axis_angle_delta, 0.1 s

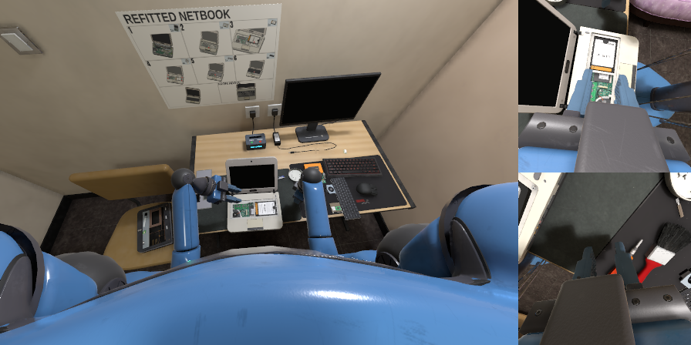R 398 -225 801, 1 2 -100, 76 -65 -1, 30. L 375 61 947, -2 -71 -71, -100 2 0, 34. Base. Head -5 60. Camera 97 -5 1614, 49 -4 -87, -8 -100 0

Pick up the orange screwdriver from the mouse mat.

right position: -0.4 -2.7 -0.3; rotation: -0.03 0.03 -1.00 20.0
left position: 0.0 0.0 0.0; rotation: 0.97 0.22 0.07 0.1
base: 0.0 0.0 0.0
